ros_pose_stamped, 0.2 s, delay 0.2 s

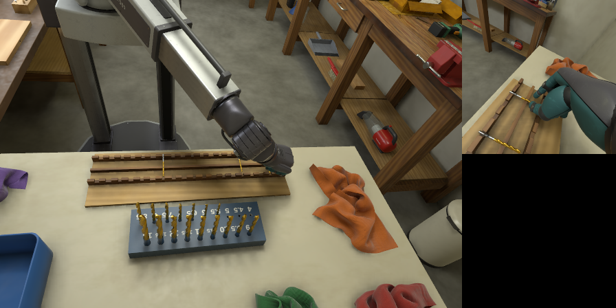R 530 446 846, -29 1 -96, 3 100 0, 0, tips 20 37 122, 21 61 122, 6 29 74, -9 26 81, -17 28 71. Base. Camera 988 141 1468, -61 24 -75, 19 97 15
pose: {position: {x: 0.5300, y: 0.4461, z: 0.8463}, orientation: {x: -0.015, y: -0.989, z: -0.004, w: 0.148}}
gripper: {position: 0.0000}
thumb: {thumb_x: 0.0197, thumb_y: 0.0367, thumb_z: 0.1223}
index: {index_x: 0.0206, index_y: 0.0612, index_z: 0.1225}
middle: {middle_x: 0.0056, middle_y: 0.0287, middle_z: 0.0743}
ring: {ring_x: -0.0085, ring_y: 0.0262, ring_z: 0.0807}
little: {little_x: -0.0168, little_y: 0.0282, little_z: 0.0710}
base: {forward: 0.0000, left: 0.0000, turn_left: 0.000}

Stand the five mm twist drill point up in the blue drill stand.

pose: {position: {x: 0.5321, y: 0.4456, z: 0.8279}, orientation: {x: -0.015, y: -0.989, z: -0.003, w: 0.148}}
thumb: {thumb_x: 0.0202, thumb_y: 0.0364, thumb_z: 0.1223}
index: {index_x: 0.0206, index_y: 0.0607, index_z: 0.1226}
middle: {middle_x: 0.0056, middle_y: 0.0286, middle_z: 0.0742}
ring: {ring_x: -0.0086, ring_y: 0.0259, ring_z: 0.0805}
little: {little_x: -0.0165, little_y: 0.0283, little_z: 0.0715}
base: {forward: -0.0001, left: 0.0001, turn_left: 0.000}
